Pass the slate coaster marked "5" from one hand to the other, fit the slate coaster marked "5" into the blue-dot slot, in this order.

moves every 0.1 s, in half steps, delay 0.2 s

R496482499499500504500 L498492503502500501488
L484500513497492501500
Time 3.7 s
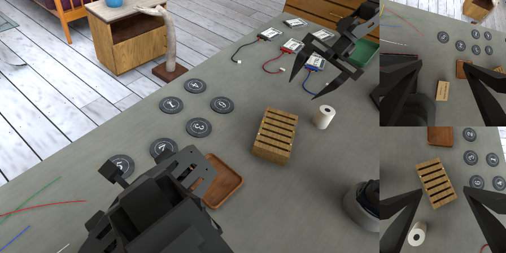C547 R572597380451581469433488574066 L484579295472580553570479568066

L460516531490482501500
L436538556483472503500
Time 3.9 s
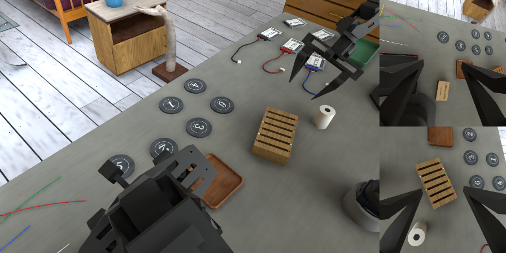C547 R572597380451581469433488574066 L483581295471581551567479571054

L420558581477466509500
L419574600477468516500
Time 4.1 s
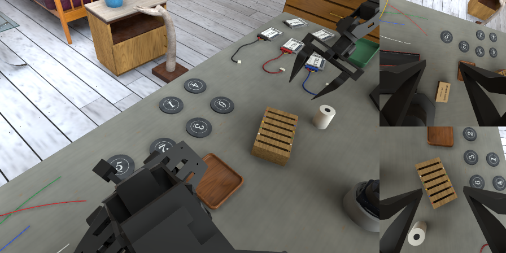C547 R572597380451581469433488573066 L479584298469584545562482576054

L431586615478474522500
L452594626484486523500
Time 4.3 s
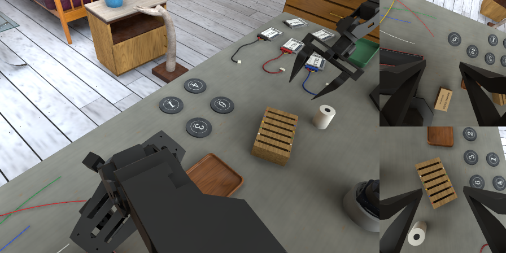C547 R572597380451581469433488573066 L471593306461586532551491585054

L473600634491496525500
L494602631496504521500
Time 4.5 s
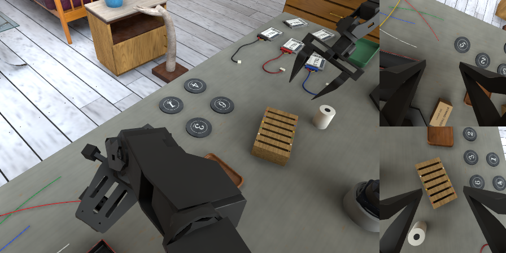C547 R572597380451581469433488573066 L468599313456586526547497588054

L513600624499510519500
L523590609503514514500
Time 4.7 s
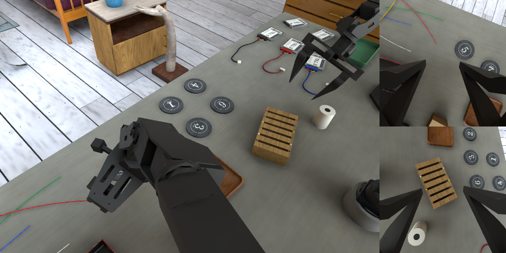C547 R572597380451581469433488573066 L467608323451584523546502589054

L527574593505516511500
L522546568
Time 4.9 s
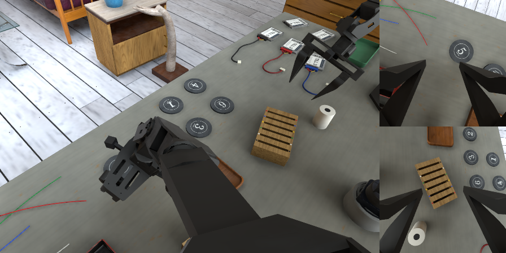C547 R572597380451581469433488573066 L469617331449583524548504588054

L512520544
hold
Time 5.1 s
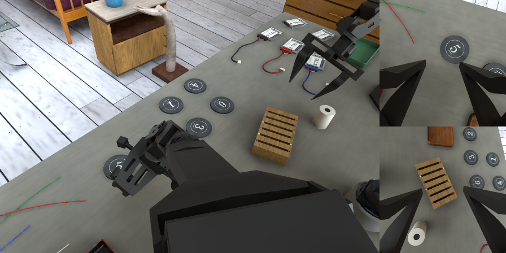C547 R572597380451581469433488573066 L472624337448582526551505586054

hold
hold
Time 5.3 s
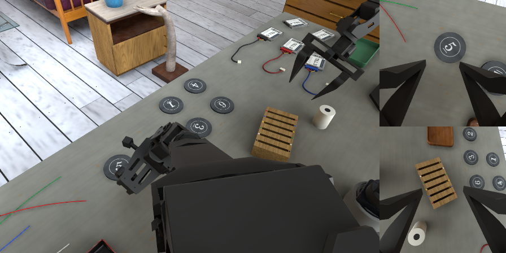C547 R572597380451581469433488573066 L472625337448581527552505585054

hold
hold
L504506512504502501500
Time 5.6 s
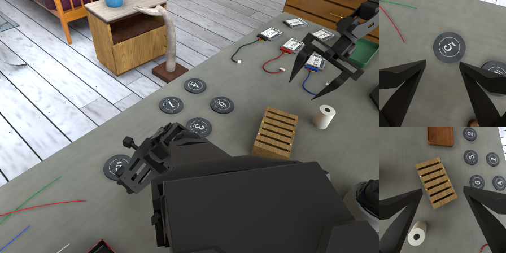C547 R572597380451581469433488573066 L472625338448581527552505585054

L508526513504504501500
L512542515506506499500
L511548517506508499500
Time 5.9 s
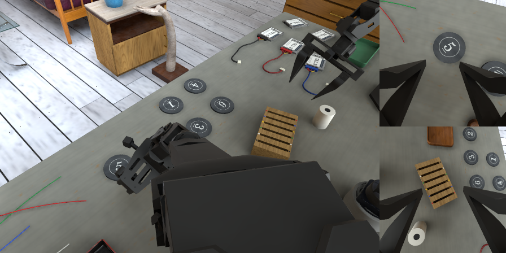C547 R572597380451581469433488573066 L472626338448581527552505585054

L500534522
L488516526506504502500
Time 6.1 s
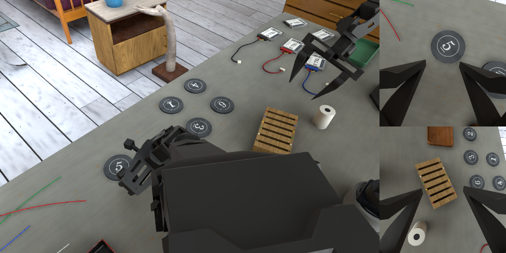C547 R572597380451581469433488573066 L473631339449581529553503585054

L469502532
L452492540504498501500
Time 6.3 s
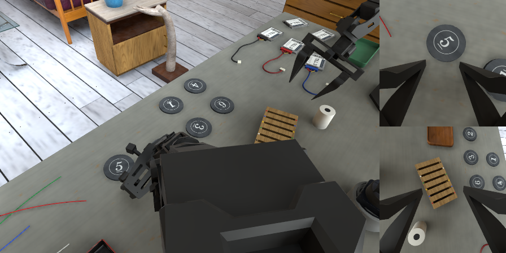C547 R572597380451581469433488573066 L473633340450581530555503584054

L439490548
L432488551
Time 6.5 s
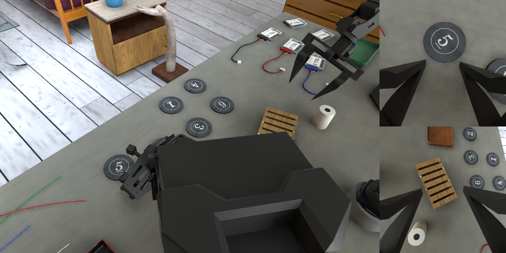C547 R572597380451581469433488573066 L470634342450581530555503583054

L431488553
L430488552
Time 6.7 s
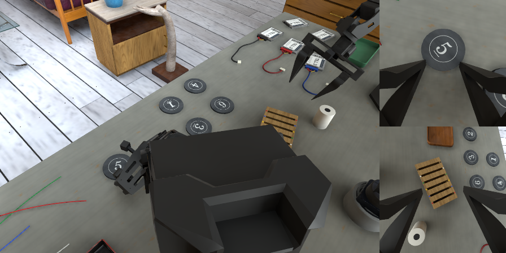C547 R572597380451581469433488573066 L467634345450581530555503583054

L431488553503498502500
L431488553
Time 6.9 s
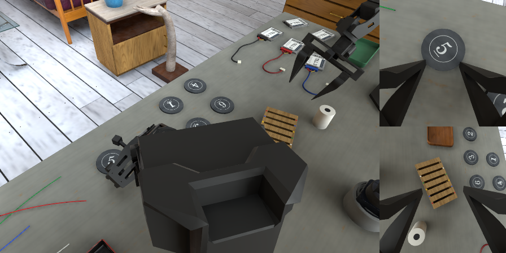C547 R572597380451581469433488573066 L461634349450581530555503583054

L432488551503496502500
L435488548
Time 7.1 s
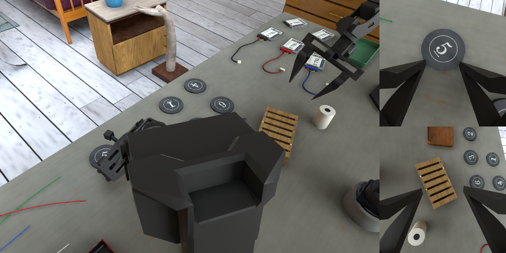C547 R572597380451581469433488573066 L457634352450581530555504584054

L443488542
L453488534
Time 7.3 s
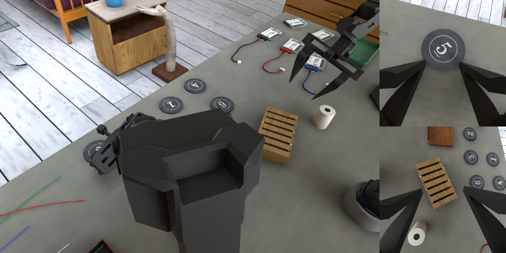C547 R572597380451581469433488573066 L452634355449581529555504584054

L467488524
L480488516502498501500
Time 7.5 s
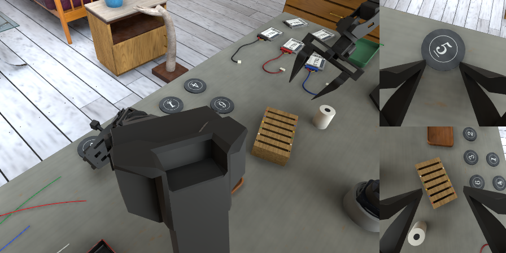C547 R572597380451581469433488573066 L448634359449581529554504584054

L486488510
hold
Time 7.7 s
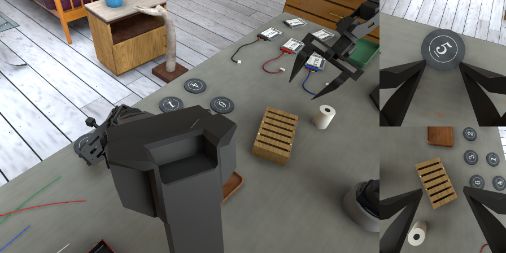C547 R572597380451581469433488573066 L446634360449581529554504584054

hold
hold
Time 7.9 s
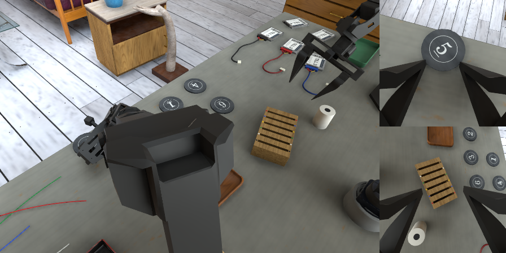C547 R572597380451581469433488573066 L446634360449581528554504584054

hold
L485488512
L477488516
L468488522
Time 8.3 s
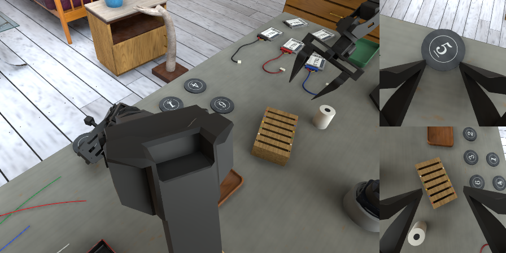C547 R572597380451581469433488573066 L446634360449581528554504584054

L464488524
L466488523
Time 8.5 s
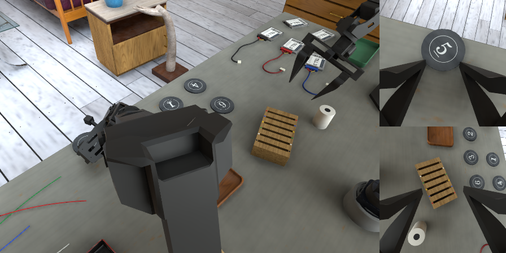C547 R572597380451581469433488573066 L445634361449581528554504584054

L471488519
L477488513
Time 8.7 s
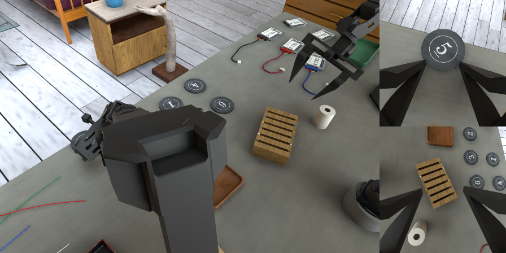C547 R572597380451581469433488573066 L443634362449581528554504584054

L483482511
L492448509506496502500
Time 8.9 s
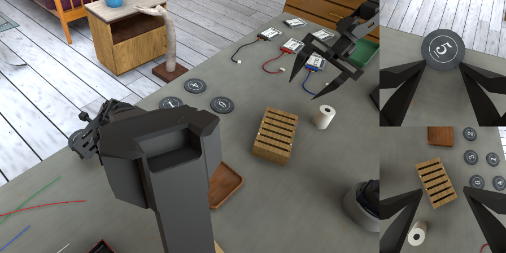C547 R572597380451581469433488573066 L442634363449581528554504584054

L494414508509492501500
L481410507516476494500
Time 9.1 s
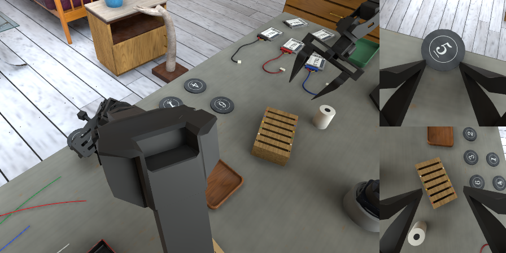C547 R572597380451581469433488573066 L441634363449582528554505584054

L464420507523456487500
L446442505531432475500
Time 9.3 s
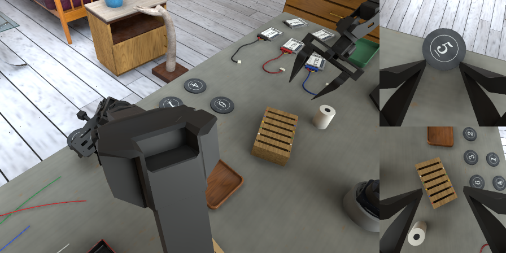C547 R572597380451581469433488573066 L441630363449582526550503587054

L431454502536416468500
L431466502537408462500
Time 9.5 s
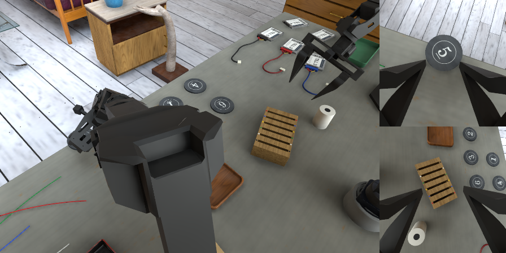C547 R572597380451581469433488573066 L440628363450583524541498591054

L436472506537408460500
L445472511537408455500
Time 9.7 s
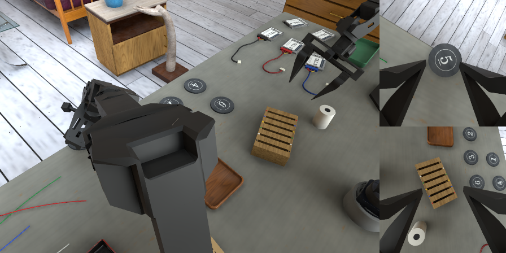C547 R572597380451581469433488573066 L433625363454587519510484598054

L450474514538408453500
L456478516535410451500
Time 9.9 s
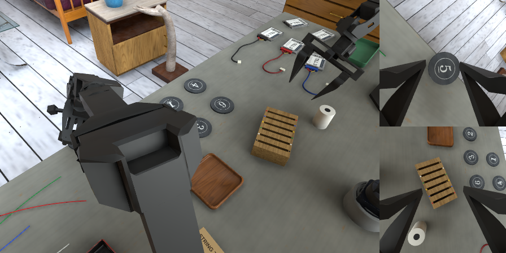C547 R572597380451581469433488573066 L429625363461591516482476595054

L460480517534410448500
L467482517532412445500
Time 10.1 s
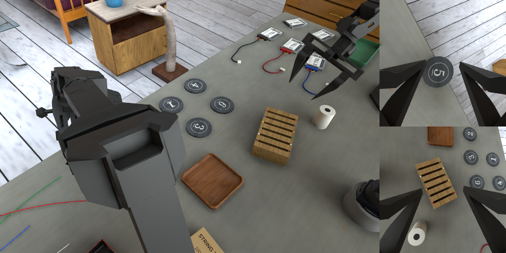C547 R572597380451581469433488573066 L427625363467593515461472588054

L472484517530414441500
L476486515528418437500
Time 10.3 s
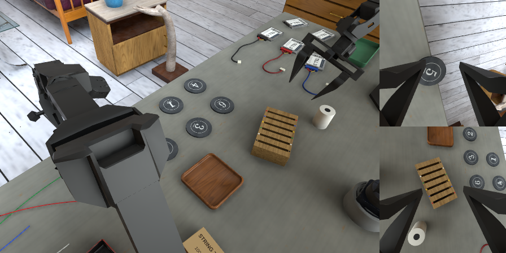C547 R572597380451581469433488573066 L424625364478596515437474573054

L481490514523420433500
L488492511519424428500
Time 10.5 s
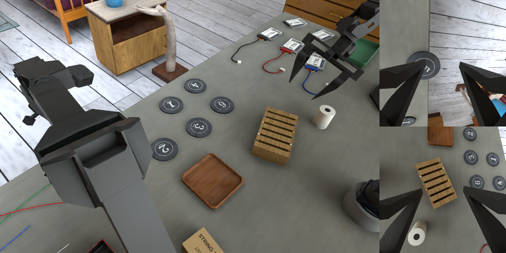C547 R572597380451581469433488573066 L423626365490598518417482553054

L493496507517428425500
L496498502513432420500
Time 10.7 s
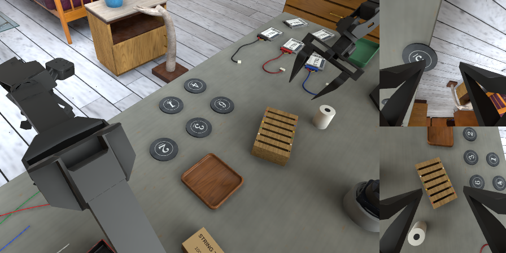C547 R572597380451581469433488573066 L422627366509597523404502526054

L498498496509436417500
L498498489507444418500
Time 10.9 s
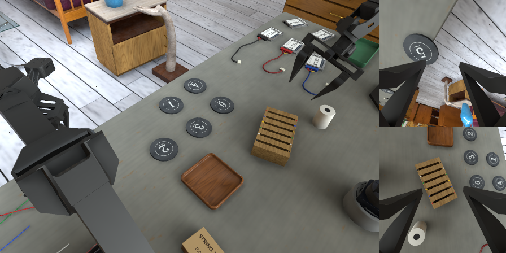C547 R572597380451581469433488573066 L422629366524593529403523507054

L500496486504452421500
L500494486505462431500
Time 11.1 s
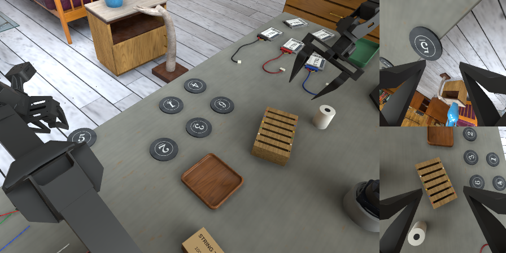C547 R572597380451581469433488573066 L422631365540585535412546490054

L499490490505470446500
L498484496506482466500
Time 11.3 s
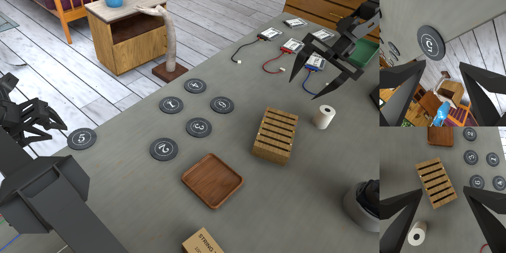C547 R572597380451581469433488573066 L423632363550577539422560482054

L498478503
hold
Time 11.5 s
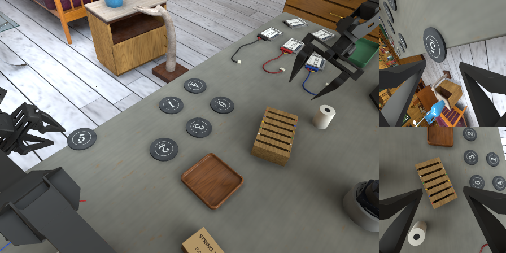C547 R572597380451581469433488573066 L423634362558569543434571475054

hold
hold
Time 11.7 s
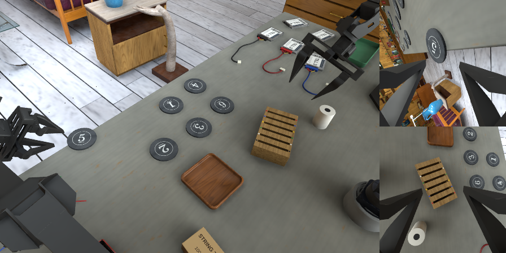C547 R572597380451581469433488573066 L423634361561566545438574474054

hold
hold
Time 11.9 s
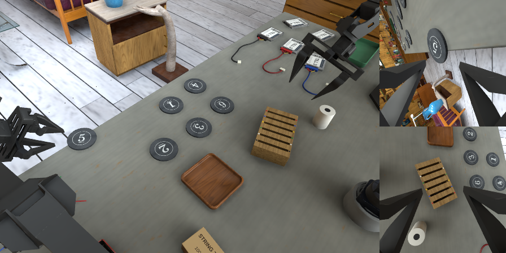C547 R572597380451581469433488573066 L423634362561565545439575475054

L511498517508504503500
L527514528509506504500
L542510542511508505500
L551488553512508508500
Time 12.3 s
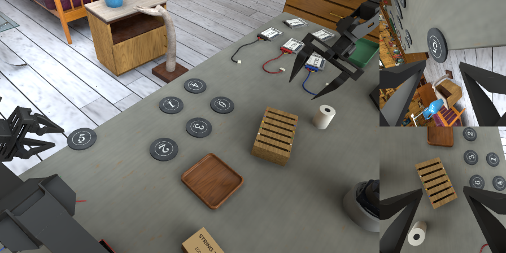C547 R572597380451581469433488573066 L425637363562565545438575476054

L545462554
L533448548
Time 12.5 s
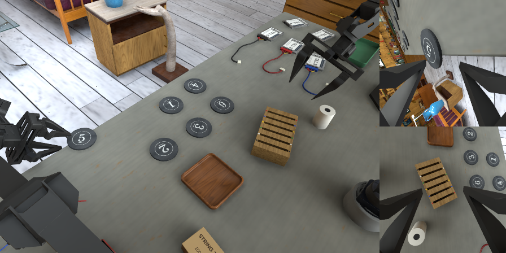C547 R572597380451581469433488573066 L429641366563564544438575478054

L524448540511502509500
L517454533
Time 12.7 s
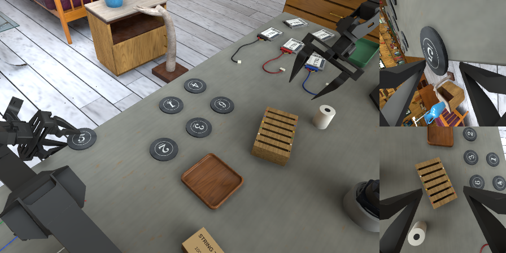C547 R572597380451581469433488573066 L433640369562564544437575479054

L509454526
L506452521
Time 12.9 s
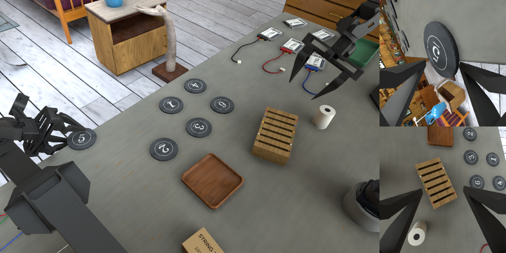C547 R572597380451581469433488573066 L434641370562565544437575479054

hold
hold
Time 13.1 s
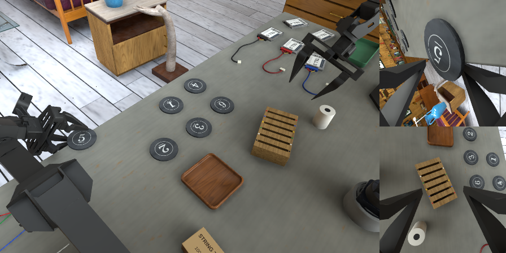C547 R572597380451581469433488573066 L435641371562565544437575479054

L494456513507500504460
L493458514507500504460
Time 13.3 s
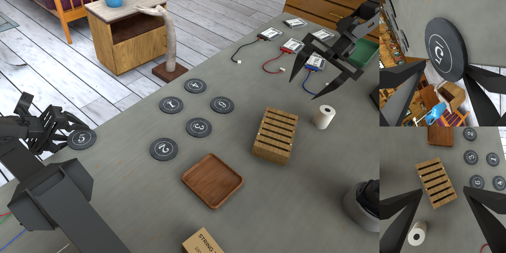C547 R572597380451581469433488573066 L435641371562565544437575479053

L488438518508500506460
L487420520510500507460
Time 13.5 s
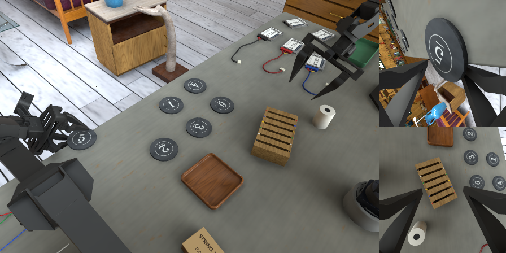C547 R572597380451581469433488573066 L435640371562565544437575479040

L489414517510500507500
L494416513
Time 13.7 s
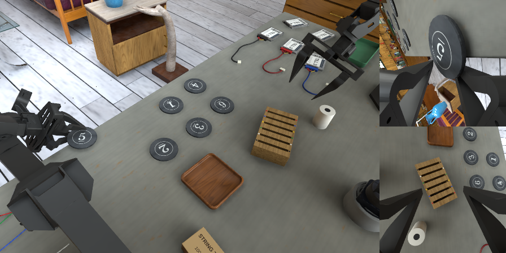C547 R572597380451581469433488573066 L434637372561565545436574480022

L495416511
L492416509
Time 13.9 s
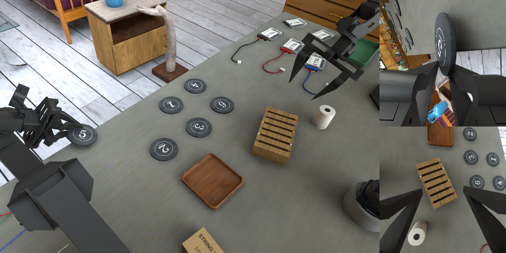C547 R572597380451581469433488573066 L435633373562564545437575480005

L490422508
L490412508
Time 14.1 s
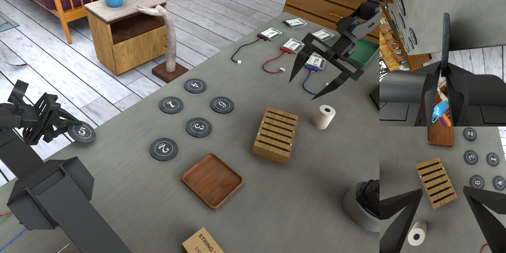C547 R572597380451581469433488573066 L435632372562564545437575480004

L490402508509498511500
L493394507
